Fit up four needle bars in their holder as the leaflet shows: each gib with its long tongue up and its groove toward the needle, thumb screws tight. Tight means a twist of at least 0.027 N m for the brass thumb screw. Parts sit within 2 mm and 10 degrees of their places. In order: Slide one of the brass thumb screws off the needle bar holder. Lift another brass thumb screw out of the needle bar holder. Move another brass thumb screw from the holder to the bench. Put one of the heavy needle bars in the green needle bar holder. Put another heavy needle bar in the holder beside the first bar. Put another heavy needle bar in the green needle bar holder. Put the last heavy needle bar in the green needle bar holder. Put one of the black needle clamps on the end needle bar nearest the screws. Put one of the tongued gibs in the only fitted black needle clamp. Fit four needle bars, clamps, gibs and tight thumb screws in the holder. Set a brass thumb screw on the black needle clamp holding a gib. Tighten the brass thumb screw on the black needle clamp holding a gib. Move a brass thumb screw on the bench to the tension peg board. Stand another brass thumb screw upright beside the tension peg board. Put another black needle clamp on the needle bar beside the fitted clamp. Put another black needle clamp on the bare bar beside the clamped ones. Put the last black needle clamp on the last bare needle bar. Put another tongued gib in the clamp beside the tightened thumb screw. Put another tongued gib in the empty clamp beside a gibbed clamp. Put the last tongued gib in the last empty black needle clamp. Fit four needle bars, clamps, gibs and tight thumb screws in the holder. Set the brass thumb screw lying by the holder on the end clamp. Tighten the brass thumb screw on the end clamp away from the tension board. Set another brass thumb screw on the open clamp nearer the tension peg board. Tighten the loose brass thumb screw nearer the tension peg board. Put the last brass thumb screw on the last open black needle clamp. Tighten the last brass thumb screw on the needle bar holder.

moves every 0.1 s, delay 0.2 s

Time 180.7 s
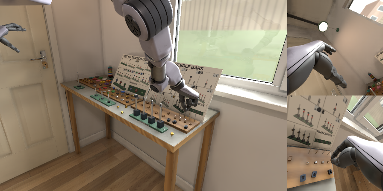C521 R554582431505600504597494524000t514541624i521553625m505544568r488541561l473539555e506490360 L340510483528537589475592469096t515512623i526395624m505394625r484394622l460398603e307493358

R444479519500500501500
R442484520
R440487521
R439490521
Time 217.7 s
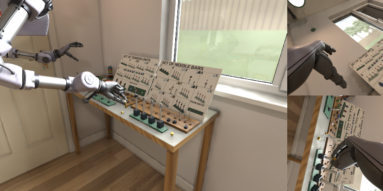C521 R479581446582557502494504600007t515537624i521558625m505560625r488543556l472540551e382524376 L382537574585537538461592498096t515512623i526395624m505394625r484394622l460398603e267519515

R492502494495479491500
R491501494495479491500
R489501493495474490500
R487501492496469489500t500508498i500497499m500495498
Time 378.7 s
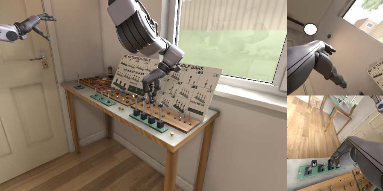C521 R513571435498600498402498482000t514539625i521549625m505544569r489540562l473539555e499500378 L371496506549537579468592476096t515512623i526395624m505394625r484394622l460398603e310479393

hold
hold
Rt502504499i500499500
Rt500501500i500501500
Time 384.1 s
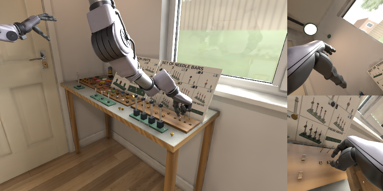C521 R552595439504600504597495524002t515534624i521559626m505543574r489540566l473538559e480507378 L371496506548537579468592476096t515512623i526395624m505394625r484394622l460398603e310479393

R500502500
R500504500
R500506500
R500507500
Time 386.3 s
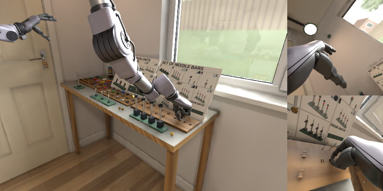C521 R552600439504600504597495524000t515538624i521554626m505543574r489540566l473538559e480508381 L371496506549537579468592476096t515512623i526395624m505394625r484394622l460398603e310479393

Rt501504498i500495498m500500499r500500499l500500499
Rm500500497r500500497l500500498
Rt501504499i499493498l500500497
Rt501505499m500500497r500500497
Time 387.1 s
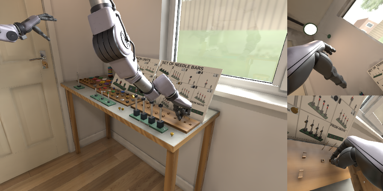C521 R552599439504600504597495524000t514540624i521551626m505544570r489541562l473538556e480508381 L371496507549537579468592476096t515512623i526395624m505394625r484394622l460398603e310479393

R502488497496496500500
R505485493491492501500
R507484488486487502500
R506484485481481503500
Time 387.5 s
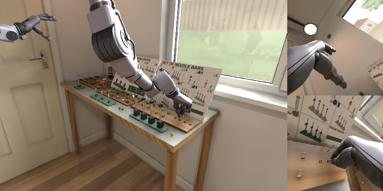C521 R552595439504600501596496527000t514540624i521551626m505544569r488541561l473539556e481507378 L371496506549537579468592476096t515512623i526395624m505394625r484394622l460398603e310479393

R505485483477476504500
R503486482476472507500
R500487482476470509500
R497487483477468511500
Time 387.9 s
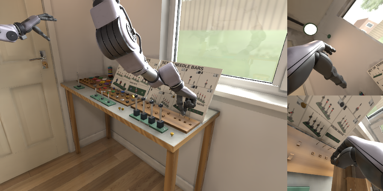C521 R555589432503597477586509549000t514540624i521551626m505544569r488541561l473539556e486504373 L371496506549537579468592476096t515512623i526395624m505394625r484394622l460398603e310479393

R494489485480467513500
R492489487482466514500
R491489489484467515500
R489489491487465516500
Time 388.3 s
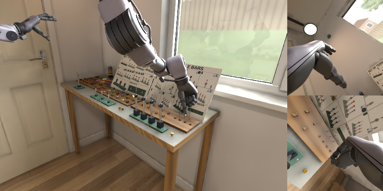C521 R554583423506586449553541574000t514540624i521551626m505544569r488541561l473539556e493500370 L371496506549537579468592476096t515512623i526395624m505394625r484394622l460398603e310479393

R489489492489465517500
R487490493491464518500
R486490496494465519500
R486490497496465519500
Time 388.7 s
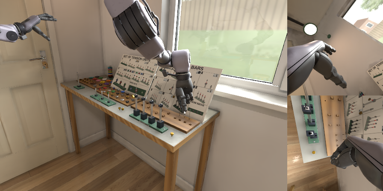C521 R549578419517577439502562579000t514540624i521551626m505544569r488541561l473539556e499496369 L371496506549537579468592476096t515512623i526395624m505394625r484394622l460398603e310479393

R486490499498465519500
R485490500500465520500
R484490502502466520500
R483490502504466520500
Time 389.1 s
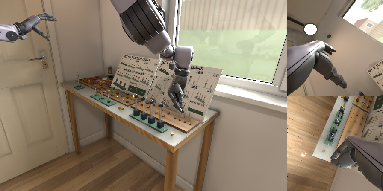C521 R544574418527580446448559561000t514540624i521551626m505544569r488541561l473539556e503493369 L371496506549537579468592476096t515512623i526395624m505394625r484394622l460398603e310479393

R482490504507466521500
R481490504508468521500
R481490505510469522500t503505498l500500499
R480492506511471521500
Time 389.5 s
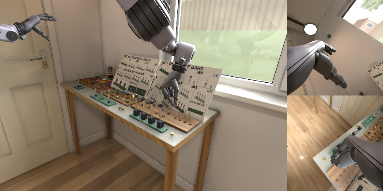C521 R536570420525590465411536528000t514540624i521551626m505544569r488541561l473539556e507491370 L371496506549537579468592476096t515512623i526395624m505394625r484394622l460398603e310479393

R482494506511475519500
R484498506509481516500
R488502505507486513500
R492505503505492508500
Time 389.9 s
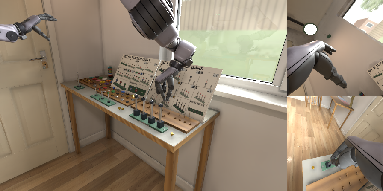C521 R527567423508599488401507491000t515539624i521551626m505544569r488541561l473538555e509490371 L371496506549537579468592476096t515512623i526395624m505394625r484394622l460398603e310479393

R496506502502496504500
hold
R499502501
hold
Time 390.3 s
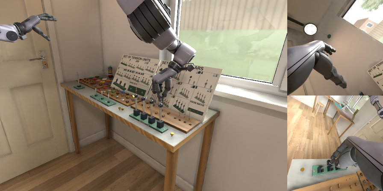C521 R523569425496600496403495477000t515539624i521551626m505544569r488541561l473538555e507493374 L371496506548537579468592476096t515512623i526395624m505394625r484394622l460398603e310479393

hold
hold
R501501500499495503500
R501502500497490505500
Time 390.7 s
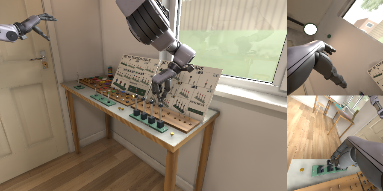C521 R523569425496600495403495476000t515539624i521551626m505544569r488541561l473538555e507493375 L371496506548537579468592476096t515512623i526395624m505394625r484394622l460398603e310479393

R500502501
R499502500499497501500t501505499
hold
hold
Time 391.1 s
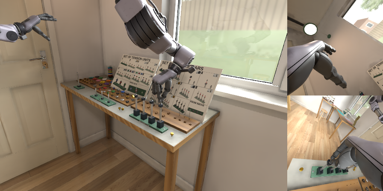C521 R523570425492599493406490468000t515539624i521551626m505544569r488541561l473538555e505496380 L371496507548537579468592476096t515512623i526395624m505394625r484394622l460398603e310479393

hold
hold
R500501500
R500502500
R500503500
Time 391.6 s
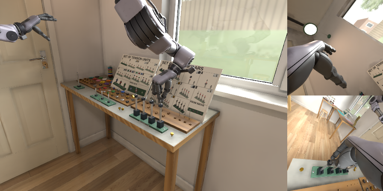C521 R523570425492599493406490468000t515539624i521551626m505544569r488541561l473538555e505497380 L371496506549537579468592476096t515512623i526395624m505394625r484394622l460398603e310479393

R500503500
hold
hold
hold
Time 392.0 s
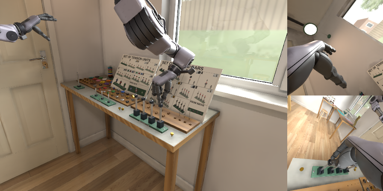C521 R523571425492599493406490468000t515539624i521551626m505544569r488541561l473538555e504497381 L371496506549537579468592476096t515512623i526395624m505394625r484394622l460398603e310479393

R500501500
hold
R500501500
R500501500
hold
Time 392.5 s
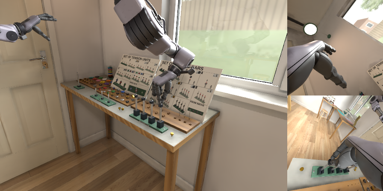C521 R523571425492599493406490468000t515539624i521551626m505544569r488541561l473538555e504497381 L371496506549537579468592476096t515512623i526395624m505394625r484394622l460398603e310479393

hold
hold
Rt501503499i500498499
Rt500501500i500499500
Rt500499500i500501500
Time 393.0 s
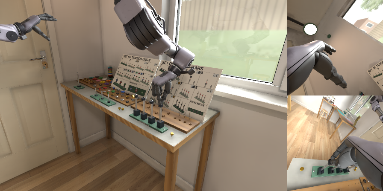C521 R523572425492599493406490468000t515539624i521551626m505544569r488541561l473538555e504498381 L371496506549537579468592476096t515512623i526395624m505394625r484394622l460398603e310479393

hold
Rt500498500i500501500
Rt500498500i500501500
Rt500495500i500504500
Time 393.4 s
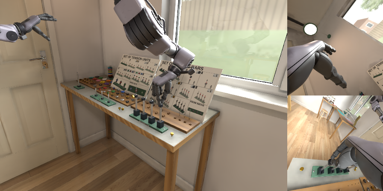C521 R523571425492599493406490468000t514538624i521552626m505544569r488541561l473538555e504498381 L371496506549537579468592476096t515512623i526395624m505394625r484394622l460398603e310479393

Rt500494500
hold
Rt500496500
Rt501500500i500501500m500500501r500500501l500500501
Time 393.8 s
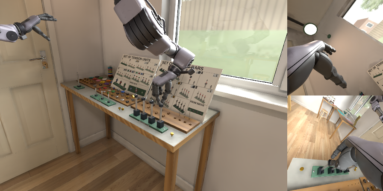C521 R523571425492599493406490468000t514535624i521555626m505544569r488541561l473538555e504498381 L371496506549537579468592476096t515512623i526395624m505394625r484394622l460398603e310479393

Rt500503500i500501500m500500503r500499503l500499503
Rt500504500m500500504r500499504l500499504
R500498500t500503500m500500504
R500496500r500500502l500500502
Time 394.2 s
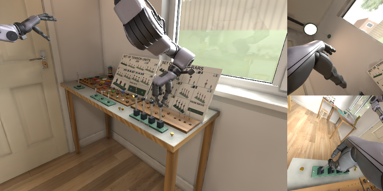C521 R523572425492599493406490468002t515533624i521557626m505543570r489541562l473538556e504498381 L371496506549537579468592476096t515512623i526395624m505394625r484394622l460398603e310479393

R500493500
R500492500m500500501
R500491500
R500493500
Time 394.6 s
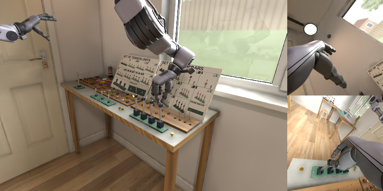C521 R523570425492599493406490468000t515535624i521557626m505543574r489541565l473538559e504497380 L371496506549537579468592476096t515512623i526395624m505394625r484394622l460398603e310479393

R500495500
R500497500
hold
hold
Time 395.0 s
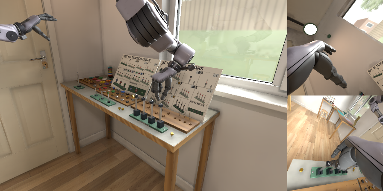C521 R523567425492599493406490468000t515535624i521557626m505543574r489541565l473538559e506495378 L371496506549537579468592476096t515512623i526395624m505394625r484394622l460398603e310479393

hold
Rt507488500i500493497m500496499r500499497l500499497
Rt506481502i499491497
Rt505476502i499492496m500496499r500499497l500499497
Rt507478501i500494497m500497500r500498497l500499497
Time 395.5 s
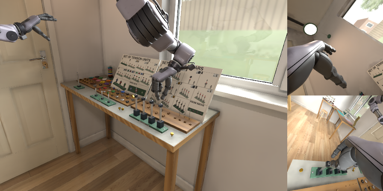C521 R523567425492599493406490468001t516533624i521555625m505542574r489540565l473537559e506495378 L371496506549537579468592476096t515512623i526395624m505394625r484394622l460398603e310479393

Rt508482499m500498501r500498497
Rt509485499i500496498m500498502r500499497
Rt509488498i500497498r500499498
Rt509490497m500499502
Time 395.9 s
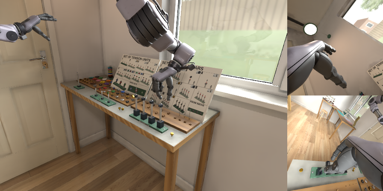C521 R523567425492599493406490468021t526505626i520546621m505538574r489538561l473536555e506495378 L371496506549537579468592476096t515512623i526395624m505394625r484394622l460398603e310479393

Rt509490496i500499499m500499502
Rt509492496i500499498m500499502
Rt510495496i500499498m500499502
Rt510498497i500498498m500499502
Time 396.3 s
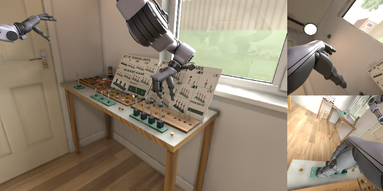C521 R523567425492599493406490468033t537491623i520543619m505536576r489537559l473536554e506495378 L371496506549537579468592476096t515512623i526395624m505394625r484394622l460398603e310479393

Rt510500497i500499498m500499502
Rt510500497i500497497m500499502
Rt510501497m500499502
Rt510501496i500497497m500499502
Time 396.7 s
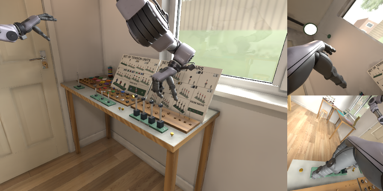C521 R523567425492599493406490468037t550486619i520541616m505535579r489537559l473536554e506495378 L371496506549537579468592476096t515512623i526395624m505394625r484394622l460398603e310479393

Rt509501496m500499502
Rt509501496i500498498
Rt509501496i500498498
Rt509501496i500499498
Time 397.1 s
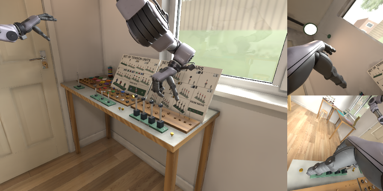C521 R523567425492599493406490468033t562488614i520538613m505534582r489537559l473536554e506495378 L371496506549537579468592476096t515512623i526395624m505394625r484394622l460398603e310479393

Rt509502495i500499498
Rt509502495i500499498
Rt509502495i500499498
Rt508502495i500499498
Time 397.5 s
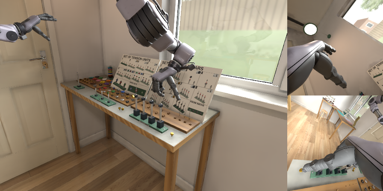C521 R523567425492599493406490468031t574489609i520536610m505533582r489537559l473536554e506495378 L371496506549537579468592476096t515512623i526395624m505394625r484394622l460398603e310479393

Rt508502494i500499497
Rt508502494
Rt508502494i500499498
Rt508502494i500499498
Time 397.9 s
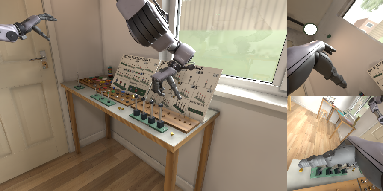C521 R523567425492599493406490468027t585492602i520534607m505533582r489537559l473536554e506495378 L371496506549537579468592476096t515512623i526395624m505394625r484394622l460398603e310479393

Rt507503493i500499497
Rt507503493
Rt507502493i500499497
Rt507503493i500499497
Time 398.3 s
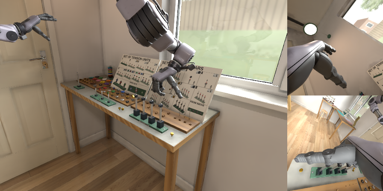C521 R523567425492599493406490468023t595495594i520533604m505533582r489537559l473536554e506495378 L371496506549537579468592476096t515512623i526395624m505394625r484394622l460398603e310479393

Rt506503493i500499497
Rt506504493i500499497
Rt506503492i500499497
Rt506503492i500499497
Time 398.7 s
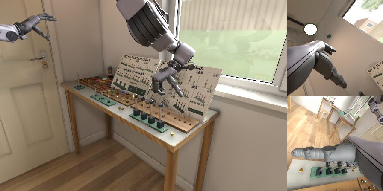C521 R523567425492599493406490468019t603498584i520532600m505533582r489537559l473536554e506495378 L371496506549537579468592476096t515512623i526395624m505394625r484394622l460398603e310479393

Rt505504492i500500497
Rt505504492
R501500500t505504492i500500498
R503501500498503498500t504504492i500500497
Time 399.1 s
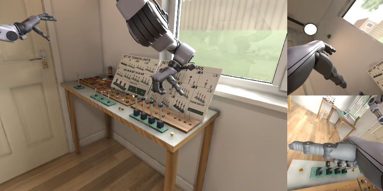C521 R523567425492599493406490468014t611503574i520531596m505533582r489537559l473536554e506495378 L371496506549537579468592476096t515512623i526395624m505394625r484394622l460398603e310479393

R506503500497508494500t504504492
R510505500496514489500t504504491i500500497
R514507500494520485500t504504491i500500497
R518510501493526481500t503504491i500500497
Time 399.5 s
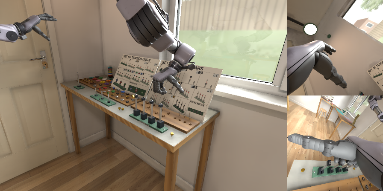C521 R524567425495599491404493473009t616508564i520531593m505533582r489537559l473536554e506495378 L371496507549537579468592476096t515512623i526395624m505394625r484394622l460398603e310479393

R521511502493530479500t503504491i500500497
R522511502494533479500t502504491
R522511502495534480500t502505491
R522511503497535481500t502505492
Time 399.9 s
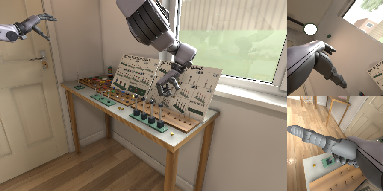C521 R532571425515596478402517508004t621513552i520531589m505533582r489537559l473536554e507494375 L371496506549537579468592476096t515512623i526395624m505394625r484394622l460398603e310479393

R522511505500537482500
R521510506502536483500
R521510506504537484500
R520510508507537486500
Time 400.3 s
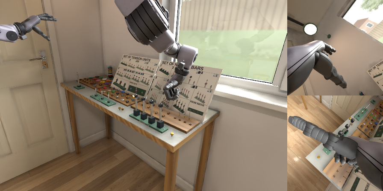C521 R542575425524589462426542552000t623518542i520531588m505533582r489537559l473536554e506493374 L371496506549537579468592476096t515512623i526395624m505394625r484394622l460398603e310479393

R520510509509537487500
R519509510511536489500
R518509511513536490500
R518508512515536492500
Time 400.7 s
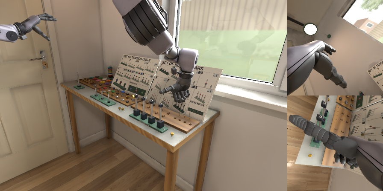C521 R551579428520588456473548583000t623519541i520531588m505533582r489537559l473536554e504494372 L371496506549537579468592476096t515512623i526395624m505394625r484394622l460398603e310479393

R517508514518536494500
R515508515520535496500
R514509514521533497500
R511510513520529499500
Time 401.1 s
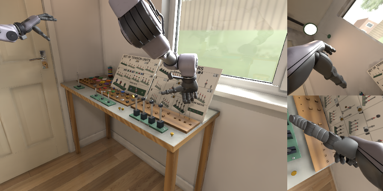C521 R558583433509594467525530592000t623519541i520531588m505533582r489537559l473536554e501496371 L371496506549537579468592476096t515512623i526395624m505394625r484394622l460398603e310479393

R508513510518524500500
R505515507513518501500
R502515504508512501500
R501512502504506500500
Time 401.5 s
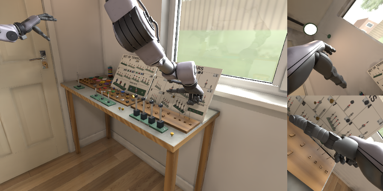C521 R563587440501600492563506578000t623519541i520531588m505533582r489537559l473536554e497499374 L371496506548537579468592476096t515512623i526395624m505394625r484394622l460398603e310479393

R501509500502502499500
R500505500
hold
hold
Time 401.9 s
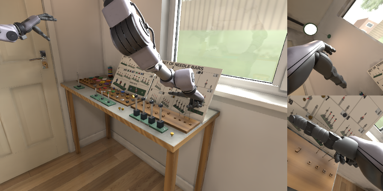C521 R563593441500600500571500571000t623519541i520531588m505533582r489537559l473536554e494502378 L371496506548537579468592476096t515512623i526395624m505394625r484394622l460398603e310479393

hold
R500502500
R500504500
R500506500
